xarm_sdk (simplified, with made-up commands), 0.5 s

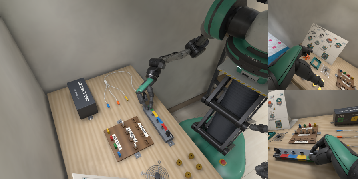R 463 -225 35, 24 69 -68, 95 -33 1, 0, tips 15 37 124, 16 57 126, 7 44 66, -10 42 59, -21 41 54. L 471 193 283, 45 -66 -60, -81 -59 4, 96, tips 15 12 123, 21 -106 124, 4 -106 125, -13 -107 122, -28 -104 102. Base. Camera 847 171 737, -42 -55 -73, -78 63 -2
right.set_servo_cartesian([462.6, -224.7, 34.9, 179.5, -47.4, 71.3])
right.set_gripper_position(0)
right.move_thumb(15.1, 37.2, 124.4)
right.move_index(16.2, 56.8, 126.3)
right.move_middle(6.7, 43.9, 66.2)
right.move_ring(-10.3, 41.6, 58.8)
right.move_little(-21.4, 40.5, 53.6)
left.set_servo_cartesian([471.0, 193.2, 283.0, 175.8, -53.2, -50.7])
left.set_gripper_position(850)
left.move_thumb(15.0, 12.0, 123.1)
left.move_index(21.1, -105.6, 124.2)
left.move_middle(4.0, -106.2, 125.3)
left.move_ring(-12.6, -106.9, 121.5)
left.move_little(-28.1, -104.4, 102.2)
base.move(0.0, 0.0, 0.0)

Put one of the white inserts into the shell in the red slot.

right.set_servo_cartesian([462.6, -224.8, 34.9, 179.5, -47.3, 71.3])
right.set_gripper_position(72)
right.move_thumb(15.1, 30.2, 124.4)
right.move_index(14.9, 62.5, 125.3)
right.move_middle(5.8, 43.8, 73.6)
right.move_ring(-10.2, 40.1, 65.0)
right.move_little(-21.7, 40.5, 57.1)
base.move(0.1, -0.1, 0.0)
